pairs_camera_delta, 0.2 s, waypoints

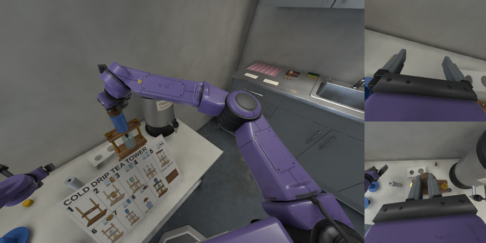R -286 -61 511, -55 26 80, 58 -57 58, 18. L -663 243 570, -58 11 81, 65 -53 54, 94. Base. Camera 732, 0 -71 -70

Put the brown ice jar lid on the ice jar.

R: position x=-1 y=+11 z=+12 rotation rx=+0.2 ry=+0.1 rz=+0.0 grip=-18 | L: position x=+0 y=-1 z=+0 | base forward=+0 left=+0 turn_left=-0.1
